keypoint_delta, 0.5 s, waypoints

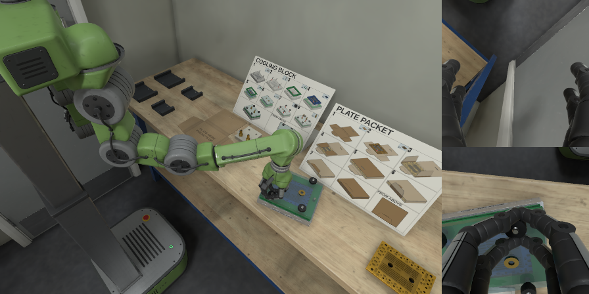R 184 762 519, -1 100 0, -78 -1 63, 0, tips 19 0 144, 18 8 148, -18 8 147, -18 2 144. L -720 841 1044, 0 100 0, -100 0 1, 126, tips 18 74 147, 18 -74 147, -18 -74 147, -18 74 147. Base. Camera 832, 0 71 70, 100 0 0

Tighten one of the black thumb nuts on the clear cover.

R498501500527500485480500519t499474503i500511498m500512499r500473503 L500500500500500501500500501 B500500500
